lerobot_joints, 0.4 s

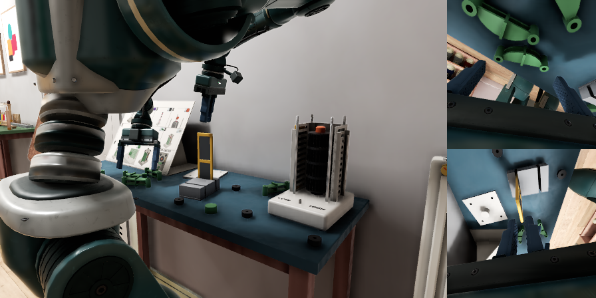R joints 104 -2 -103 92 -71 66 -24, 355 132 225, -7 19 -98, -92 -38 0, 14. L joints 91 87 -127 124 -89 67 69, 223 327 66, -30 -22 -93, 59 -81 1, 110. Torso joints 397. Base. Camera -184 -521 285, 67 72 -18, 73 -68 0
{"right_j1.pos": 104.1, "right_j2.pos": -1.7, "right_j3.pos": -102.9, "right_j4.pos": 91.5, "right_j5.pos": -71.2, "right_j6.pos": 65.9, "right_j7.pos": -24.0, "right_grip.pos": 13, "left_j1.pos": 91.3, "left_j2.pos": 87.0, "left_j3.pos": -127.0, "left_j4.pos": 124.4, "left_j5.pos": -88.5, "left_j6.pos": 66.9, "left_j7.pos": 68.9, "left_grip.pos": 100, "t1.pos": 397.1, "forward.pos": 0.0, "left.pos": 0.0, "turn_left.pos": 0.0}

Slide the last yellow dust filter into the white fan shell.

{"right_j1.pos": 100.5, "right_j2.pos": -2.7, "right_j3.pos": -106.2, "right_j4.pos": 90.7, "right_j5.pos": -74.5, "right_j6.pos": 62.2, "right_j7.pos": -22.4, "right_grip.pos": 24, "left_j1.pos": 91.4, "left_j2.pos": 86.9, "left_j3.pos": -127.0, "left_j4.pos": 124.4, "left_j5.pos": -88.6, "left_j6.pos": 67.0, "left_j7.pos": 68.9, "left_grip.pos": 100, "t1.pos": 397.1, "forward.pos": -0.1, "left.pos": 0.2, "turn_left.pos": 0.0}
